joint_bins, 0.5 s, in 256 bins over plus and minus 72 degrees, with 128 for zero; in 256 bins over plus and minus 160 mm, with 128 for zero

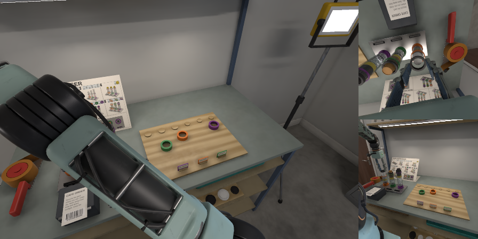R joints -47 49 -22 58 13 69 25, 577 381 209, 14 1 -99, -8 100 0, 49. Torso joints 396. Base. Camera -1 104 692, 71 -27 -65, -36 -93 0

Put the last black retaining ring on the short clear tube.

133 135 131 117 131 137 127 73 128 128 128 128
